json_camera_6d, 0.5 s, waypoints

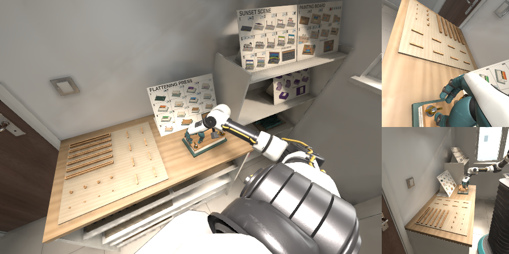R 22 74 771, 0 67 75, -99 -10 9, 27, tips 16 26 124, 24 68 125, 5 67 124, -10 40 66, -22 39 59. Base. Head -40 46. Camera 707, 0 -69 -72
{"arm": {"position": [0.022, 0.074, 0.771], "rotation": [-0.132, 0.739, -0.660, -0.991, -0.097, 0.090], "gripper": 0.027, "thumb": [0.016, 0.026, 0.124], "index": [0.024, 0.068, 0.125], "middle": [0.005, 0.067, 0.124], "ring": [-0.010, 0.040, 0.066], "little": [-0.022, 0.039, 0.059]}, "base": [0.000, 0.000, 0.000], "head": [-0.698, 0.804]}

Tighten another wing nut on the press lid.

{"arm": {"position": [-0.027, 0.009, 0.801], "rotation": [0.456, 0.755, -0.470, -0.890, 0.400, -0.221], "gripper": 0.028, "thumb": [0.015, 0.025, 0.124], "index": [0.024, 0.068, 0.125], "middle": [0.007, 0.069, 0.125], "ring": [-0.010, 0.040, 0.065], "little": [-0.022, 0.039, 0.059]}, "base": [0.000, 0.000, 0.000], "head": [-0.698, 0.804]}
